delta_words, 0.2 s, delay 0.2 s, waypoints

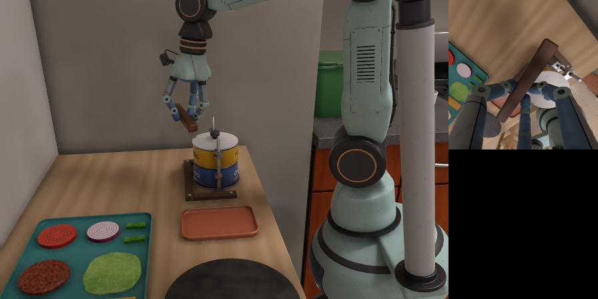R -93 330 945, -13 99 -3, 93 14 33, 20, tips 0 -22 147, 11 11 143, -11 11 143. Base. Camera 510, 0 40 91, 100 1 0

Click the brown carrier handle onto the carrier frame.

R right 42 up 4 away 13 tipnear 1 cw 14 close 14t500513495i495493497m504493497 B499500500
